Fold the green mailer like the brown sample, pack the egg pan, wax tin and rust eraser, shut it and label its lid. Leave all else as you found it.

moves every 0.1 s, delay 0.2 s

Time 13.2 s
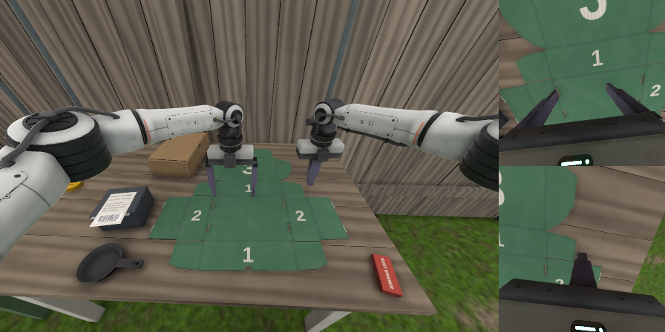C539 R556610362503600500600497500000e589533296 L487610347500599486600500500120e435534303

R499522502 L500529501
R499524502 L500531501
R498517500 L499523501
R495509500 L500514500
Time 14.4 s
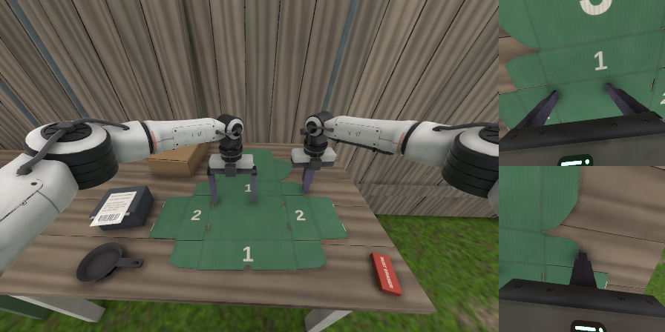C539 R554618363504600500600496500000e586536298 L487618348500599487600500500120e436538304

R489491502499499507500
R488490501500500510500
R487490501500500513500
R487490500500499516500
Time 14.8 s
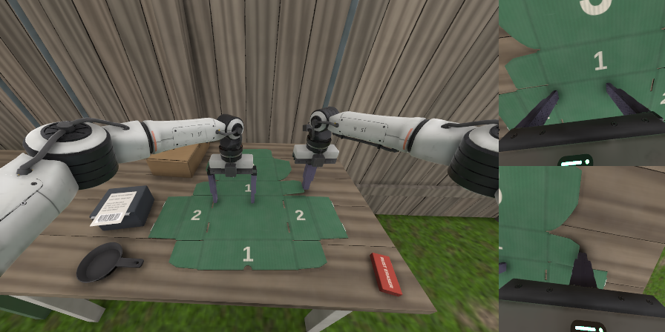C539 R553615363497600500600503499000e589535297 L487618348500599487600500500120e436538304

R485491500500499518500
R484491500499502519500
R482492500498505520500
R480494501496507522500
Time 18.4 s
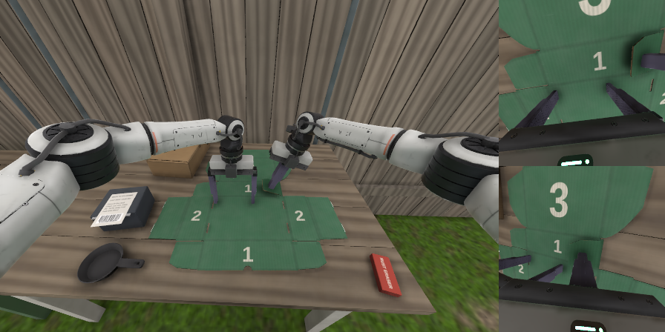C539 R521615363466594500594534496000e582542300 L487619348500599487600500500120e436538304

hold
hold
R513484501501498494500
R526465500501497488500
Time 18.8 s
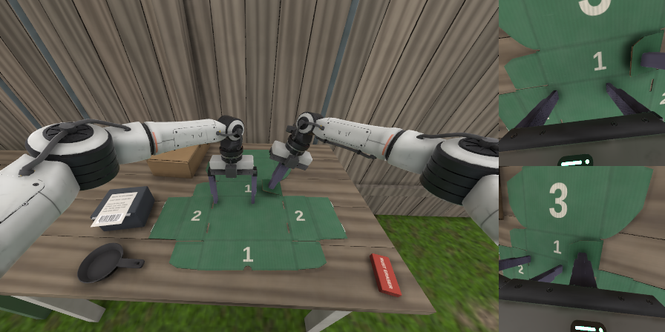C539 R521615363466594500594534496000e582542300 L487619348500599487600500500120e436538304

R530454495500500485500
R524458486499504486500
R513474469498514489500
R503492452497524492500e525475484
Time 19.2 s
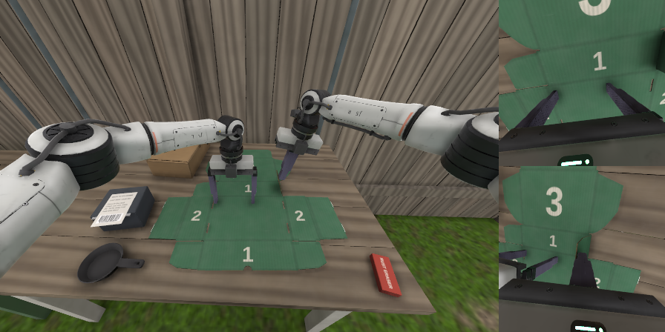C539 R531598360484599501599516496000e585529298 L487619348500599487600500500120e436538304

R498501443497529494500e523476483
R495502439496530495500
R491503438496532495500
R487505439496534496500
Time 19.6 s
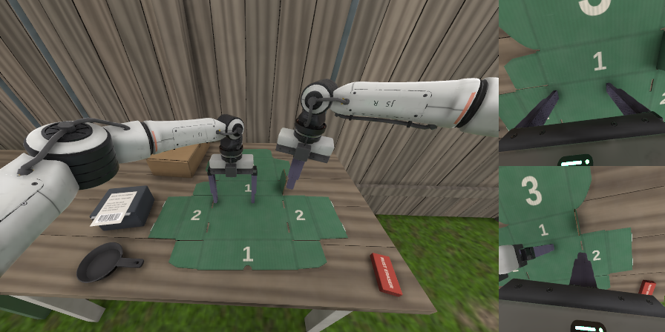C539 R531594333496600502588504452000e595518291 L487618348500599487600500500120e436538304

R479508442497536497500e492483497
R472510444497538498500e483482501
R467511446497538499500e475484504
R465513448497538500500e469486506
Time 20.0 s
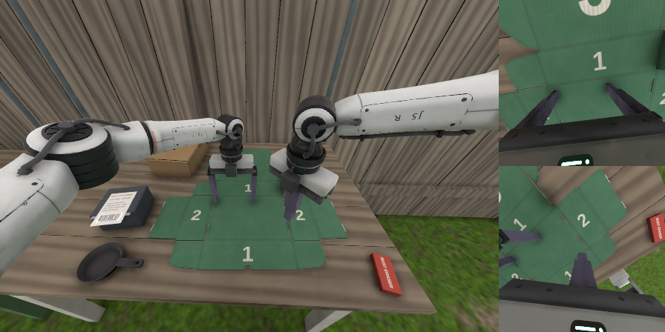C539 R523597310501600501556500417000e592510289 L487618348500599487600500500120e436538304

R461516455497536501500e461489508
R456519462497531501500
R450525477498520501500
R447529492499509501500
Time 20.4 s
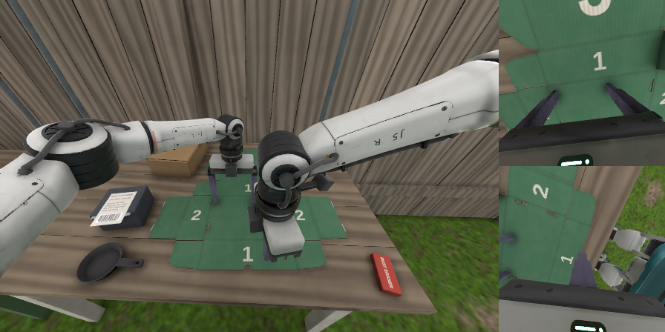C539 R504605288501600497504497400000e575505292 L487618348500599487600500500120e436538304

R463522500
R484509502
hold
hold
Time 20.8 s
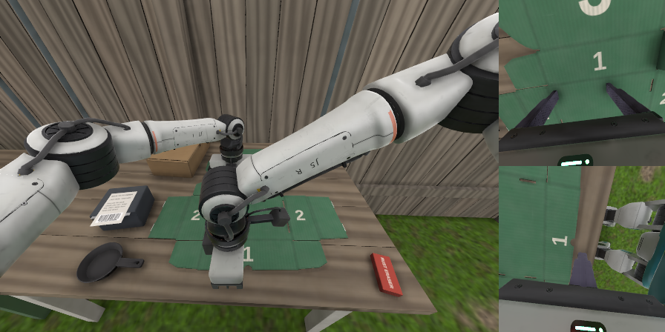C539 R492612287500600497500497400000e558510296 L487618348500599487600500500120e436538304

hold
hold
hold
R500500502
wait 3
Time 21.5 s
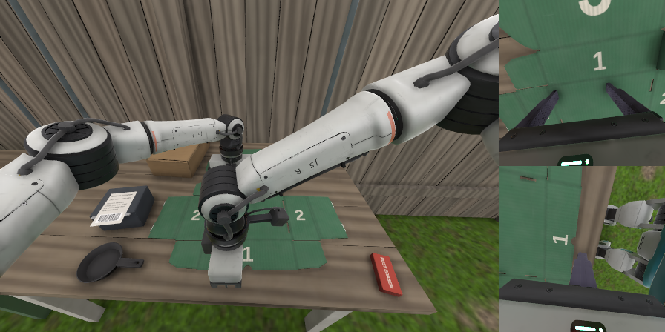C539 R492611287500600497500497400000e559510296 L487618348500599487600500500120e436538304

R500510503
R499520503
R499522502
R499517502
R500509506
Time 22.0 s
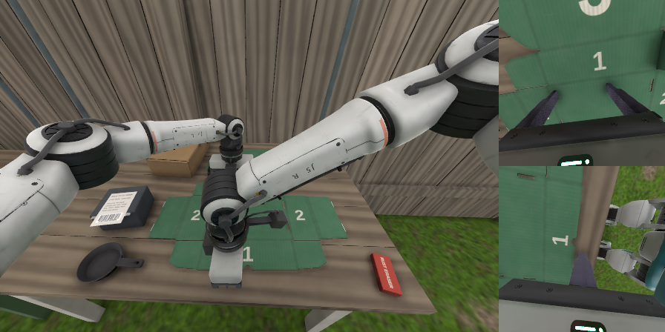C539 R492616288500600497500497400000e557513297 L487618348500599487600500500120e436538304

R500503509
R500502512500500500500
R500502512
R500501509
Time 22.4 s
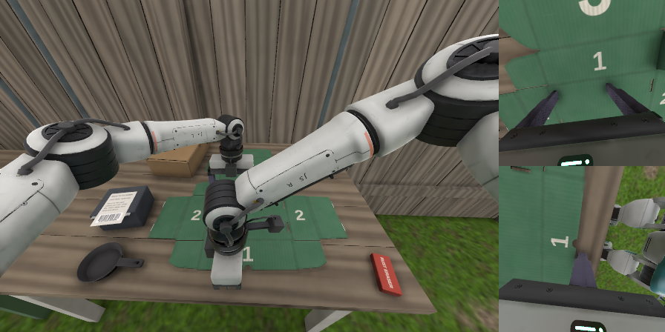C539 R491619290500600496500496400000e557515298 L487619348500599487600500500120e436538304

R500500507
R500497507502500500500
R500494507503500500500
R500492507505500500500
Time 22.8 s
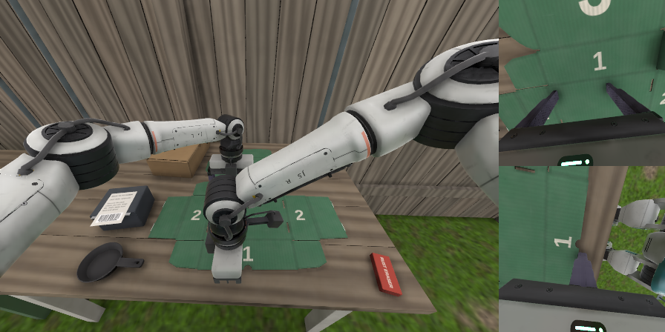C539 R492619291500600496500496400000e557515298 L487618349500599488600500500120e436538304

R500491508506500500500
R500489509508500500500e496482492
R499488510510500500500e494479490 L499514498498500500500
R499487512512500500500e493478489
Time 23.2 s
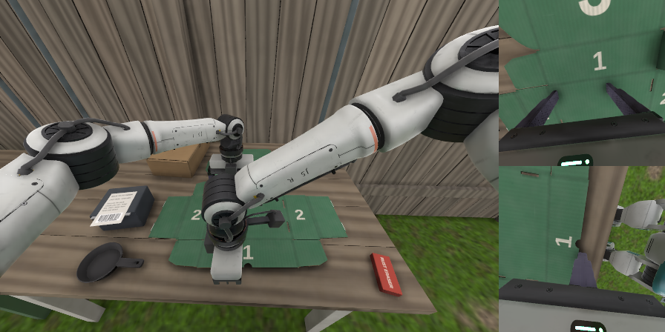C539 R492616291500600501501501400000e556510296 L487618349500599488600500500120e436538304

R499487514513500500500e492478488
R499488516514500500500e490478487
R499488519515500500500
R500488522516501500500
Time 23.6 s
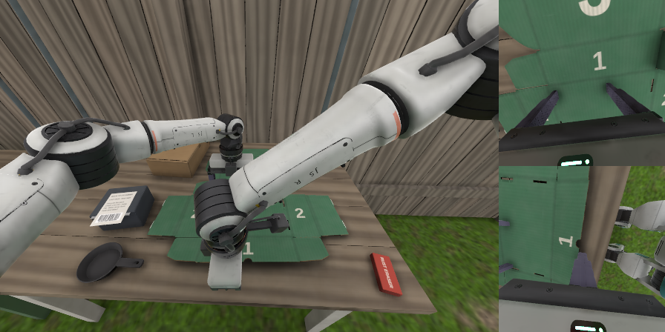C539 R492610293500598518501518402000e553502292 L487618349500599489600500500120e436538304

R500490522516501500500
R500492522515500500500
R500494523514500500500
R500495523511500500500
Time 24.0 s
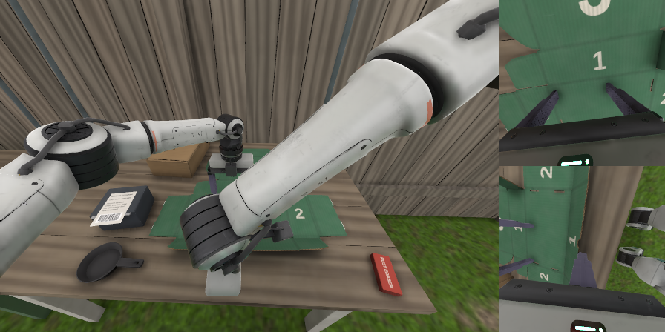C539 R491606300500592539500539408000e548495286 L487618349500599489600500500120e436538304

R500496523509500500500
R501500526
R501505529
R501511529
